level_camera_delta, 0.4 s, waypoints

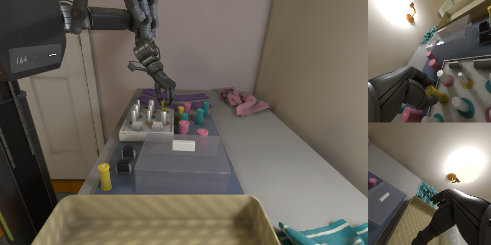R -91 9 286, 0 100 0, 99 0 -13, 81, tips 13 -10 103, 18 89 104, 3 90 105, -11 90 102, -24 88 86. L -61 268 711, 3 100 -3, -80 4 61, 13, tips 13 -26 104, 20 -52 105, 6 -52 105, -8 -36 47, -18 -35 43. Base. Camera 1143, 2 43 90, 100 -5 0

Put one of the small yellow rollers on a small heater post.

R500500500 L500503500500500500488t501489497i499506498m500505498r500500500l500501501 B500500500
